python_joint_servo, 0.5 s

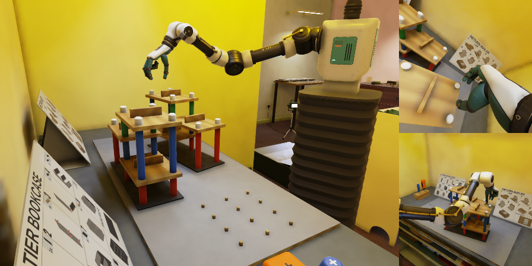R joints 41 60 72 44 -83 6, 471 -673 338, 0 -1 -100, 90 -44 1, 51, tips 15 14 124, 24 79 125, 6 80 125, -10 40 65, -22 39 59. Torso joints 447. Base. Camera 1352 179 450, -78 -55 -30, -58 82 1
arm.servo_j([0.714, 1.052, 1.250, 0.775, -1.449, 0.109])
arm.gripper.move(0.051)
arm.move_thumb(0.015, 0.014, 0.124)
arm.move_index(0.024, 0.079, 0.125)
arm.move_middle(0.006, 0.080, 0.125)
arm.move_ring(-0.010, 0.040, 0.065)
arm.move_little(-0.022, 0.039, 0.059)
torso.move(0.447)
base.move(0.000, 0.000, 0.000)

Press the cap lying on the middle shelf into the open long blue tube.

arm.servo_j([0.604, 1.166, 1.379, 0.903, -1.455, 0.215])
arm.move_index(0.024, 0.078, 0.125)
arm.move_ring(-0.010, 0.040, 0.066)
